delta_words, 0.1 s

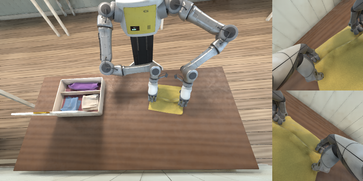R 56 980 425, 0 100 1, -19 1 -98, 47, tips 13 19 134, 25 83 135, 6 82 135, -11 83 132. L 252 980 385, 0 100 0, 19 0 98, 46, tips 13 -20 134, 25 -82 136, 6 -82 135, -11 -83 131. Base. Camera 999, -8 89 44, 100 9 0

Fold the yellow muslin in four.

R right 1 down 1t500500500i500499500m500500500r500500500 L right 1 down 1t500500500i500501500m500500500r500500500 B500500500
